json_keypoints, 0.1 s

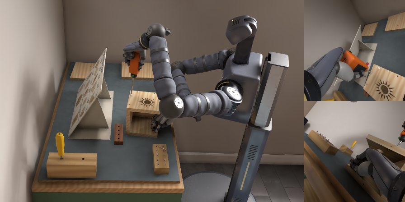R 350 268 38, 41 63 -66, 35 55 75, 0, tips 14 53 121, 22 57 126, 3 56 127, -12 51 122, -28 49 109. L 495 228 338, 5 3 -100, -92 38 -4, 34, tips 28 -21 124, 23 -72 125, 5 -67 124, -10 -43 56, -22 -42 51. Base. Camera 60 1582 1093, 20 -81 -55, -95 -29 8
{"right": {"points": [300.8, 192.2, 117.3, 346.7, 262.4, 30.9, 353.8, 273.5, 46.0], "thumb": [13.9, 52.8, 120.9], "index": [22.2, 56.8, 126.4], "middle": [2.8, 55.7, 127.2], "ring": [-12.3, 50.9, 122.3], "little": [-27.9, 49.2, 109.2]}, "left": {"points": [488.5, 225.0, 457.7, 470.3, 238.5, 336.8, 519.8, 217.8, 339.0], "thumb": [27.8, -21.0, 123.8], "index": [22.5, -72.5, 125.4], "middle": [5.3, -66.8, 123.8], "ring": [-9.9, -43.0, 55.7], "little": [-21.9, -42.1, 50.7]}, "base": [0.0, 0.0, 0.000]}

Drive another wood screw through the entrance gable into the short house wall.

{"right": {"points": [304.2, 195.1, 109.2, 348.2, 264.2, 21.0, 355.5, 275.5, 35.8], "thumb": [15.9, 51.1, 121.8], "index": [21.2, 50.4, 124.2], "middle": [3.9, 47.6, 124.0], "ring": [-12.7, 48.3, 120.8], "little": [-27.8, 49.2, 109.2]}, "left": {"points": [495.6, 227.4, 439.4, 481.5, 239.5, 319.2, 517.0, 224.5, 319.8], "thumb": [19.6, -53.8, 113.5], "index": [20.9, -53.4, 120.4], "middle": [5.4, -54.3, 119.6], "ring": [-10.0, -43.1, 55.6], "little": [-21.2, -41.3, 51.3]}}
